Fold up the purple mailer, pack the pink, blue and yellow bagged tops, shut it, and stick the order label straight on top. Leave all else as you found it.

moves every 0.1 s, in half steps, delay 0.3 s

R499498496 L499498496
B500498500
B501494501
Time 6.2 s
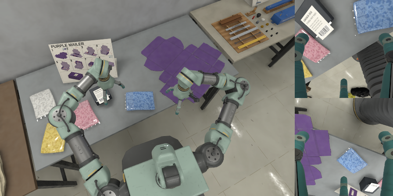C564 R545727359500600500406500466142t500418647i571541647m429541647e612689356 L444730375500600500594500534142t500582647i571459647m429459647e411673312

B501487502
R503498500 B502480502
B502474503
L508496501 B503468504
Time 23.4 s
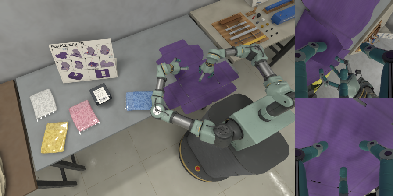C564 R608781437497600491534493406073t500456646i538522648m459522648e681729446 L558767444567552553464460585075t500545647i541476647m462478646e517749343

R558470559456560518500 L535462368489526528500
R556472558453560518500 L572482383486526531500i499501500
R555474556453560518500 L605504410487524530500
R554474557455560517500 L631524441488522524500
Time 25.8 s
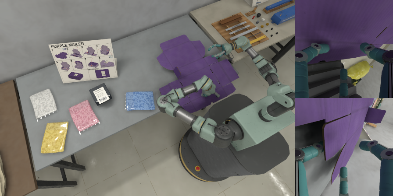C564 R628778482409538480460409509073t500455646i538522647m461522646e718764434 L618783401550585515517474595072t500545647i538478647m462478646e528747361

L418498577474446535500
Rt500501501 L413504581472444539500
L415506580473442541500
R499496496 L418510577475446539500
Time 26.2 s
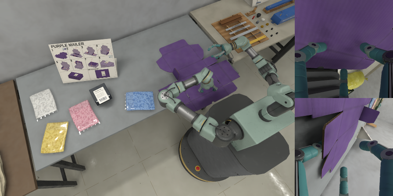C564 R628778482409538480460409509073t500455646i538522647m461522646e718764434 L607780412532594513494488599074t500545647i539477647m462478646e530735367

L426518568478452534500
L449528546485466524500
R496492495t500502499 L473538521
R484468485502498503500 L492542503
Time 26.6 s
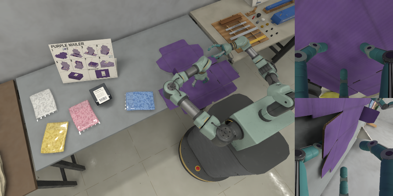C564 R628778482409538480460409509073t500455647i538522647m461522646e718765434 L591782426506600503463499593073t500545647i539478647m462478646e537724375

R464440472506496505500 L499542498
R442430456512494496500 L500528497
R425442447518490484500 L500522497500500500500
R414468442521488474500 Li499501501m499500501
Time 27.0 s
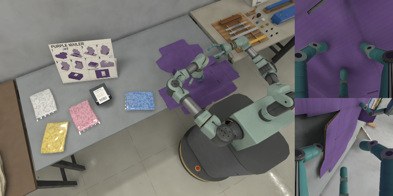C564 R626774480409537480461408507072t500456647i538522647m461522646e718764434 L588789429500600500456500590073t500545647i539477646m462478646e540726377

R409490443522488473500 L498520497t500499499
R410514445519490473500 Li498501501
R416534448516492475500
R425556454511494479500t500500501 Li498501501m498500502
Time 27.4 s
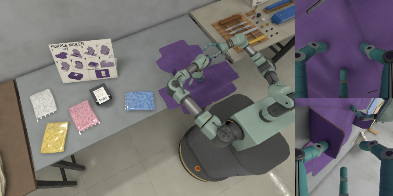C564 R612767471416550479450414494072t500457646i538522647m461522646e711758438 L588789429500600500455500590073t500545647i540477646m463478646e540726378

R437568463507498482500t500499500
R459554476t500499500 Lt500500501i497501502
Lm498500502
hold
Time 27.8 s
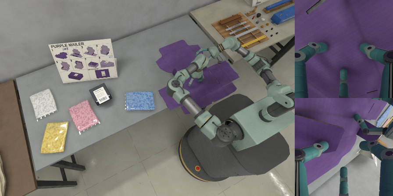C564 R597778462425564481438423484072t500456647i538522647m461522646e701758440 L588789429500600499456501590073t500544646i539477646m462478646e540726378

hold
Rt500497501 Li497501501
Rt500496501
Rt500495501 Lm497500502
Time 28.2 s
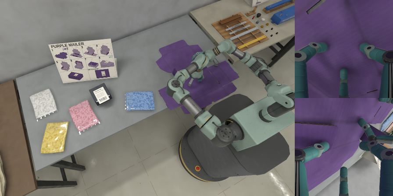C564 R596779461426565482437424484071t500458646i538522647m461522646e699759440 L588789429500600499456501590073t500544647i539478647m462478647e540726378

hold
Rt500495501
R503496500t500494501 Lm497499501
R525460513497498510500 L499524496i496501501
R556426528495500516500t500494501
R593420550488504527500 L500526497m497499501
R615444556481508532500t500501500 L500528497i497502501
R622464525483506533500t500503499e596532465 L500530497t500500499
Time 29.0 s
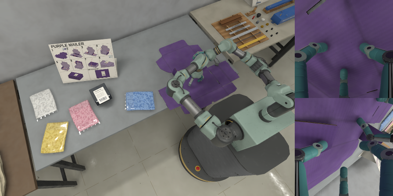C564 R602771464422560480442420486074t500453647i538522647m461522646e703758440 L588789429500600500456501590073t500544647i539477647m462478647e540726378

R620464479487502530500e607536452
R614462436495496526500 Li496502501
R613458417498494524500t500501500 L499530496
R611458408500494523500 Lt500500501m496499502
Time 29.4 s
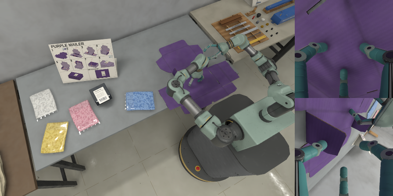C564 R621764468412543478457410495073t500455647i538522647m461522646e720761435 L588789429500600499456501590073t500544646i539478646m462478646e541726378

R611458408499494521500
R616468415498492524500e612502413
R620482427496490528500e601504405 Li495502501
R625512453494490535500e577522404 Lm495499502
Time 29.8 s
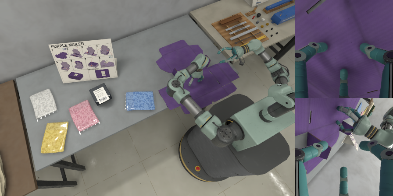C564 R641756453408530476470405495072t500456647i538522647m461522646e743763422 L588789429500600499456501590073t500544646i539478646m462478646e541726378

R626542477489492538500e551538409
R611570478489494536500e531552411
R589588462490494530500
R558594434 Lt500501500i494502501
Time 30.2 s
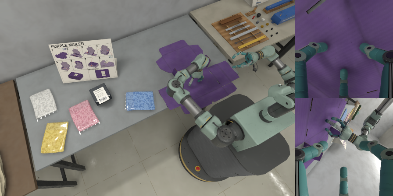C564 R664756443405511471489401497072t500456647i538522647m461522646e758766404 L588789429500600500456500590073t500544647i539478646m462478646e540726378

R536594415
R522590403 Lm495498502
R511586402500500500500
R486570405 Lm494498502
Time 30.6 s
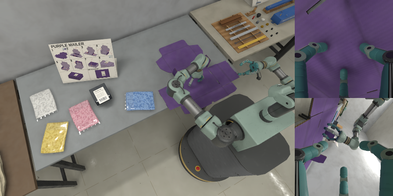C564 R677772433405497468503400501072t500456647i538522647m461522646e763774388 L588789429500600499456501590073t500544647i539478646m462478646e540726378

R454550412e490538437
R418524424e476546458
R396504436
R395480447498500501500
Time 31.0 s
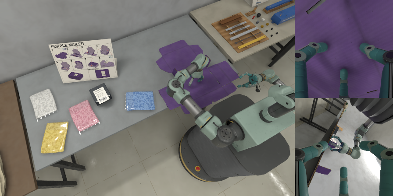C564 R675785416405497469503400501072t500456647i538522647m461522646e765779373 L588789429500600499456501590073t500544646i539478646m462478646e540727378

R407462457498500504500 Li493502501
R434436480498502504500 Li493502502
R455418504500504503500
R459410529503506490500e494482568
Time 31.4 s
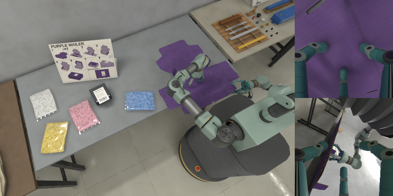C564 R658784405405496468504400501072t500456647i538522647m461522646e759787371 L588789429500600499456501590073t500544646i539478646m462478646e541727378

R451418545507504477500t500505500e494460608 Lm494498502
R440436550512502463500t500507500e492436642 Lt500501501i493502501
R436456548516498455500t500508500e474434651 Lm493497502
R436474548518496451500t500509500e446450644
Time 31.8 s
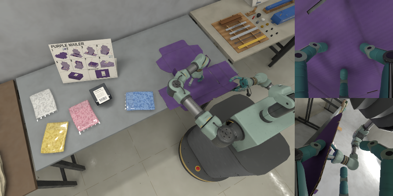C564 R650770408404501470498400500076t500451647i538522647m461522646e758784381 L588789429500600499456501590073t500544647i539478647m462478646e541726378

R438488547520490450500e413470634
R436500548520486450500t500507499e393478627
R435518547523480447500t500506499e381466625
R432536549526476448500
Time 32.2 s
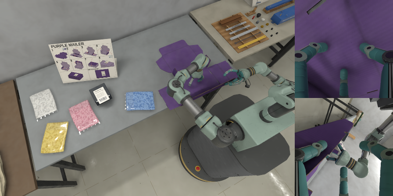C564 R639765416411532468470405490072t500456647i538522647m461522646e750775407 L588789429500600499456501590073t500544647i539478647m462478647e541726378

R435558544527472449500t500501500e392440599 Lt500502500
R442572536525472456500t500498500
R461562525520480470500t500494501 Li493503500
Rt500486503 L502532496t500500499
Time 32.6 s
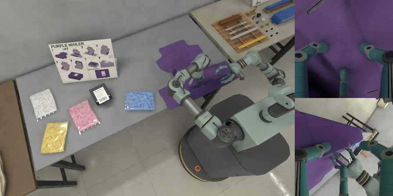C564 R628772423431562463445421472067t500464645i538522647m461522646e729767428 L588789429500600499456501590073t500544647i538478647m462478647e541726378

R496510505496502508500t500480505 Lt500499499i492500500m492492502
R520474497483514528500t500475506 Lm491491502
R552454489477522543500t500472506 Lt500499500i491498500m492490502
R581450481476526548500t500473504 Li492498501m494491502
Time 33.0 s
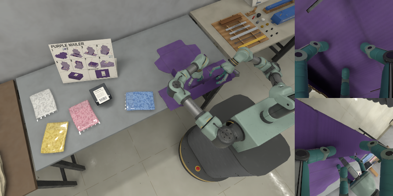C564 R626776425443575466436433461061t500473642i538522647m461522646e722761434 L587789429500600500455500590072t500545646i540481646m462483646e541727378

R586464485469526539500t500481501 Lt500501501i492500501
R574484492459524521500 Lm496493502
R555504506444520502500t500496500 Li491500501
R541518514436516488500t500502500 Lm497493502
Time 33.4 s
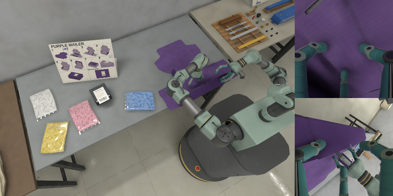C564 R636767422422552466451415481079t500445648i538522647m461522646e741767421 L587789430500600499455501589075t500543646i539478646m459478646e540726378

R535524519431514482500t500505500 Lt500501500
R532526519430514480500t500508500 Li490500501m498494502
R532526516430514480500t500509499 Lt500502500
R530526517431514479500t500509499 Lt500502501m499494502
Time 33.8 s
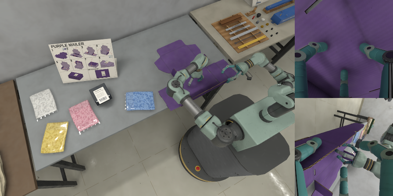C564 R645769424419541459448416519080t500444647i538522647m461522646e749769413 L587789430500600500455501589074t500543647i540478646m459477646e540726378

R522524529437510480500 Li489500501
R508522547447502480500 Li489499501
R480518566462492486500 Li488499501m500494502
R451514575477484490500t500501500
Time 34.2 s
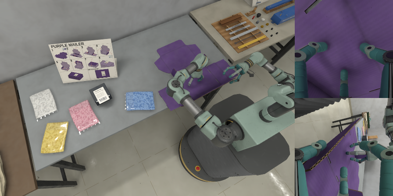C564 R650774427419531450442440555073t500454647i538522647m461522646e750769412 L587789430500600500455501589075t500544647i540478647m460478647e540726378

R422506559492480496500 Lt500501500i488499500m501494502
R401496532504478499500t500502500
R395488494514478505500e395508547 Li487499500m501494502
R401484462520480507500t500502500e413512528 Lm502494502
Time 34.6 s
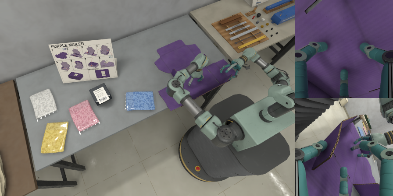C564 R644777439426526438434455560073t500454647i538522647m461522646e734770423 L587789430500600499455501589075t500544647i540478647m460477647e541726378

R416484433524482509500t500502500e438518512
R430484415527482509500e457518503 Li486499500
R451492399527484509500t500502500 Lt500501499m502495501
R469498393527484509500 Li489500500m502494501
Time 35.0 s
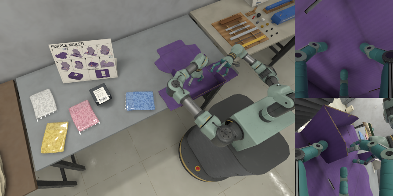C564 R627774434434530432429447546073t500455647i538522647m461522646e718771430 L587789430501600499455501589074t500544647i539477647m460477647e540726378

R486502418520490507500 Li491501500m502494501
R495500456 Lt500499500i492501500
Rt500499500 Li493501500m503494501
Li494501500
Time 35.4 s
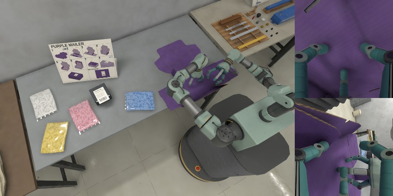C564 R620774417439539431428437529071t500458647i538522647m461522646e715775428 L587789430501600500455501589072t500545646i535477646m460478647e540726378

Rt500498500
Li495501501m503494501
Rt500498500 Li496501501m504494501
R501498502t500498500
R516480531513502510500 Lt500500501i497501502
R536456571529504521500t500498500 Lm504494502
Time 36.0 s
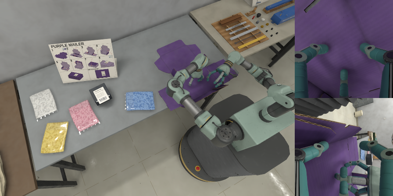C564 R620774415438539431428436528072t500457646i538522647m461522646e716776428 L587789430501600500455501589072t500544646i535477646m461478646e540727378

R567450598524510522500 Li498502502
R589462601504514512500 L500528493
R574478577512500509500t500501500 L497498490502502499500i498502502
R535484546538476511500t500501500 L492456483502500496500i499502502
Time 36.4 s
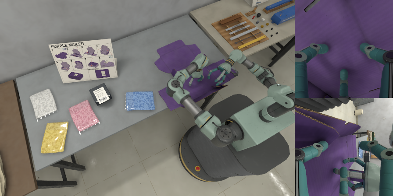C564 R624770423434541436434428522073t500455646i538522647m461522646e721770429 L588789430500600500455500589072t500544647i536477646m461478646e541726378

R497484522565456516500 L471424459510494480500
R483484510576448518500 L447402427518484461500i502499499m499502499
R482484506579446518500 L425410398525478446500i503499499m498505499e366544340
R484486505580446517500e464444532 L421418386527474439500i503499499m497505499e374562314
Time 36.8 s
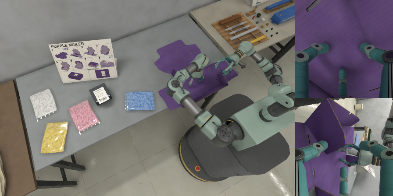C564 R635766437434544439439421509072t500456646i538522647m461522646e725761433 L587785429502600500454501589071t500544647i535479648m464473648e536724374

R483486508579446518500 L428430382530480434500t500500499
R486492508579446518500 L440446375536486428500
R484486509575448516500 L456458375542496426500e449570255
R484488505572450513500 L471470379546500428500e478542256
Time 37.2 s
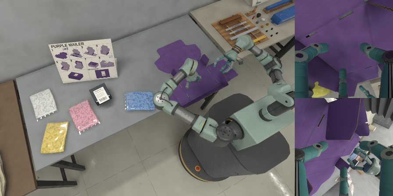C564 R632764439447566447455425451072t500456646i538522647m461522646e720751439 L575769412533593518443504582072t500544647i538478647m462477647e513733342

R473496498565456503500 L484480386544504432500e500512279
R450506487558462484500 L490486394541504439500
R427518477551470464500 L493492405538504444500
R405532467546476448500 L503518418527502462500
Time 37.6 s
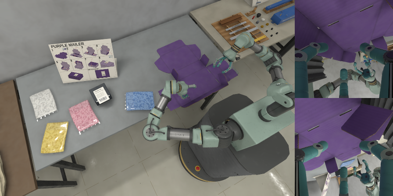C564 R629763441456584468487459410072t500456646i538522647m461522646e716743442 L569761388571558541445509583073t500544646i538478647m462478647e507741298

R393546458544482439500 L515548431514500479500
R408568462534490449500 L513576468
R437586470523496467500 L498588507
R470590483 L491568527
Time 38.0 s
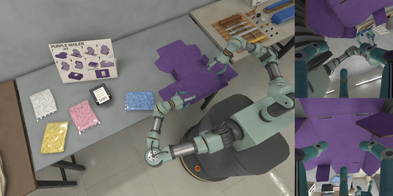C564 R616768437481597487496486401072t500456646i538522647m461522646e690729447 L569761374582531547448507585073t500544646i538478647m462478647e511735276

R488580491 L495534524
R498562497 L488502537488504497500
R501548494 L474486565473510491500
R500530497 L470480596466514488500
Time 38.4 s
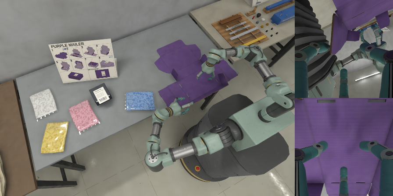C564 R605783433501600500498500400072t500456646i538522647m461522646e674732444 L568775374583528548449508585073t500544646i538478647m462478647e511743278

L479478609471518492500
Ri500502501 L508478607484518499500
L539476598498520507500i500501499
Rm499501502 L570478575508520514500
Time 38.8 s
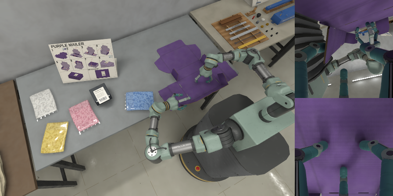C564 R605789432500600500498500400072t500456646i539521646m462521646e674736444 L564773386587530538455523586073t500544646i539477647m462478647e510752297

Ri499502502 L591482551516518518500
Rt500499501i498502502 L604490524520518520500i499501500
Rm498501502 L610496502520516520500
L610508482520516520500
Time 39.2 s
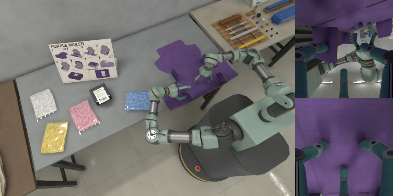C564 R605789432500600500498500400072t500456646i539522646m463522646e674735444 L571770402590535526465523591073t500544646i539478646m462478647e512756319

L603518467520514520500
Rm497501502 L574518469515510514500
Ri497502502 L538510481i500499501
Rt500498500m497502501
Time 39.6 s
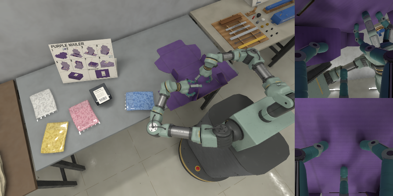C564 R605789432500600500498500400072t500456647i539522646m463522646e674735444 L590770402588543521473507596073t500544646i538479646m462478647e514757326

R503520498502500499500m496502501
hold
L498498501500498500500i501498500
Ri497503501 L467482513500494497500
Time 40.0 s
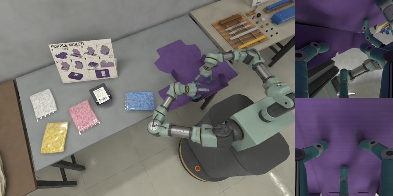C564 R605789432500600499498499400072t500456647i539522647m463522647e674735444 L597773399586546521476501597072t500544646i538479647m462478647e514758326

L423462524501488492500
R502520499m496503501 L382456514498482487500
L366466489495482484500i501500500
L387474483513488498500
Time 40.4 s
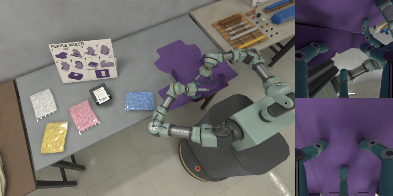C564 R605789432500600499498499400073t500455647i538522647m462521646e674735444 L594771400586545523474501597073t500544646i538478647m462478647e513757324

L416474498539496518500
R503522498 L446472518563502537500
R503526498t500501500i497504501 L459472529575506546500
R503530498m495503502 L464474532580506550500
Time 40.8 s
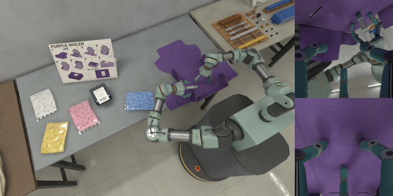C564 R605789432500600500498500400073t500455647i539522646m462522646e674735444 L572765400586540532465499594073t500544646i538478647m462478647e510752312

R503534498 L464474535579506551500
L457482553568506544500
Ri496504502 L446492578550504533500
L440506606521504514500
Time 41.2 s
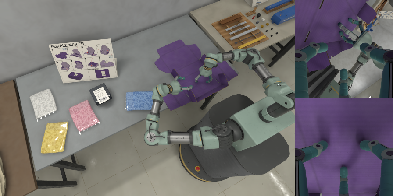C564 R605789432500600500498500400073t500455647i539522646m462522646e674735444 L564760405575543549476449582073t500544646i539478647m462478647e509750308

Rm494504502 L439516624493502500500
L443522626477500490500
R503534498 L447524618473498488500
L459522609473498488500
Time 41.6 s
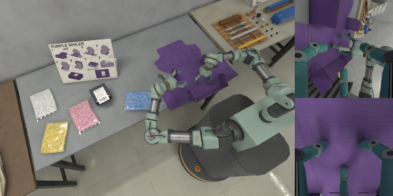C564 R605789433500600500498500400073t500455647i539522646m462522646e674735444 L554760420570542558489426566073t500544646i539478647m462478647e511752321

L487522605474498489500
L518522597478498491500
Ri495503503 L552522576486498495500
Rm493503503 L567514542
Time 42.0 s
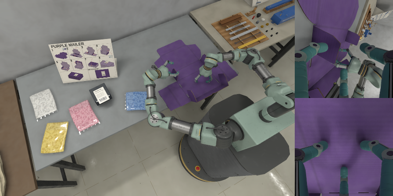C564 R605789433500600500498500400073t500456646i539522646m462522646e674735444 L545764441573545551484438577073t500544646i539478647m462478647e518747346

L563498500501500502500
L547482469507500502500
Rm493503502 L535468453512500503500
L530464450515502504500
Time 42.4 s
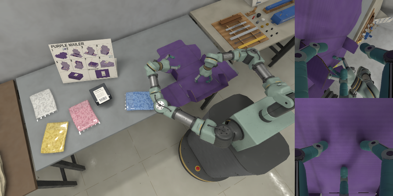C564 R605789433500600499498499400073t500456647i539522647m462522646e674735444 L554768453574547548482445582073t500544646i539478647m462478647e524748355

L532466446515502504500i498497500
L534470442514502505500i497497500
L534476439514502505500
Rm492504502 L536482438514502505500i495495500
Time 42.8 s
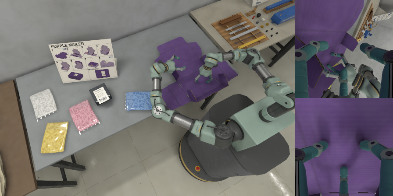C564 R605789433500600499498499400072t500456647i538522647m462522647e674735444 L560762446573545551484438577074t500544646i542482647m462478647e519750346

Ri496504502 L536494438515500506500i495494500
L538504438516498508500i495493500
Ri496504501 L538514438516496508500i495492500
Rm492504501 L540520440516496508500i496490500
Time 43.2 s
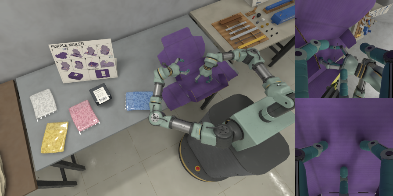C564 R605789433500600499498499400072t500456647i538522647m462522647e674735444 L565758435572542555488429570073t500544646i542484646m461478647e515752335

L538528441514498509500i497489500
L535534446514498509500i499487500
L526538458510498507500i500487500
Rm492504502 L517536472508498504500i503488500
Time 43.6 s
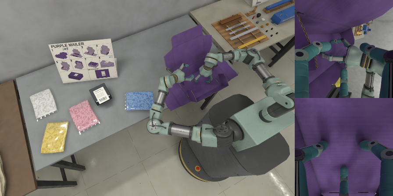C564 R605789433500600499498499400072t500456647i538522646m462522647e674735444 L572759425568540561492421561070t500544646i536483646m462478647e513756323

L509526488i506490501
Li508490501
Rt500501501i496504502 Li508487501
Li509486501
